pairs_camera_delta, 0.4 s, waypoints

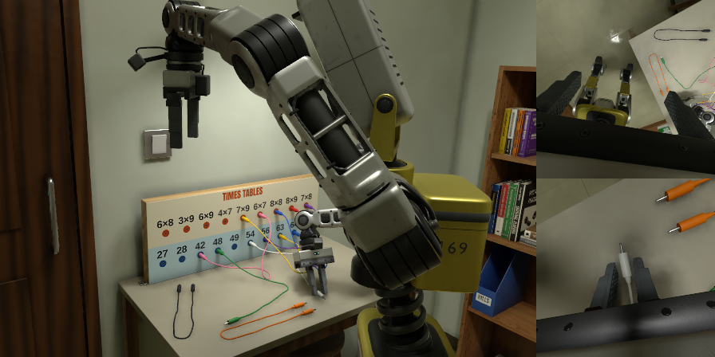R 150 328 1363, 16 97 -20, -92 7 -39, 22. L -155 -79 871, -3 97 25, 9 -25 97, 110. Base. Camera 668, 3 -97 -25

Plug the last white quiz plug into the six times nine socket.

R: position x=-1 y=-10 z=-4 rotation rx=+0.0 ry=+1.0 rz=+0.2 grip=-22 | L: position x=+0 y=+0 z=+0 | base forward=+0 left=+0 turn_left=+0.0
